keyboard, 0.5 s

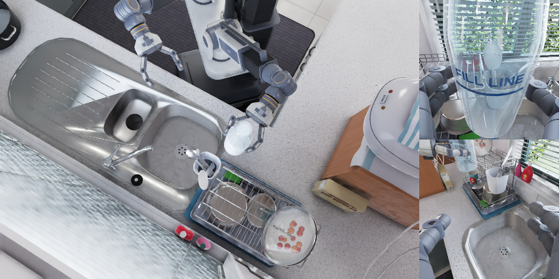R -151 982 455, 49 40 -78, -85 0 -53, 100, tips 0 -59 146, 12 58 147, -12 58 147. L 100 993 220, -63 21 -75, -77 0 64, 74, tips 0 48 145, 12 -42 146, -12 -43 146. Camera 1545, 0 98 22, 100 0 0

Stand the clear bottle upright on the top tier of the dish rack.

L> d51 r14 s85 q19 x15
